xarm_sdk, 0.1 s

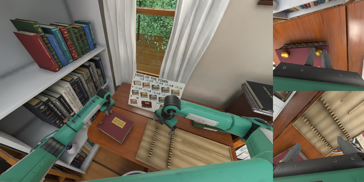R 411 -179 185, 1 1 -100, -84 -54 -1, 110. L 613 178 64, 0 0 -100, 63 -77 0, 21. Base. Head -6 45. Camera 137 19 774, 70 -9 -71, -10 -99 2
right.set_servo_cartesian([410.6, -178.6, 184.6, -179.4, 0.3, -57.3])
right.set_gripper_position(850)
left.set_servo_cartesian([613.5, 178.1, 64.2, -179.9, 0.1, 39.4])
left.set_gripper_position(159)
base.move(0.0, 0.0, 0.0)
head.move(-5.9, 45.1)

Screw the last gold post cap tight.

right.set_servo_cartesian([410.6, -178.8, 184.7, -179.3, 0.3, -57.3])
left.set_servo_cartesian([614.5, 179.2, 64.6, -179.9, 0.2, 10.4])
left.set_gripper_position(0)
head.move(-6.0, 45.3)
